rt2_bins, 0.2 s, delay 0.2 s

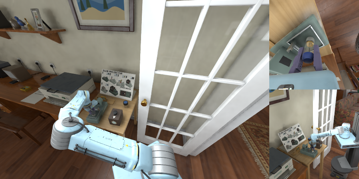R 600 283 111, 0 1 -100, -57 82 0, 26. Head -25 39. Camera 17 148 751, 70 -33 -63, -43 -90 0

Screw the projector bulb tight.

0 127 129 128 128 128 128 123 128 128
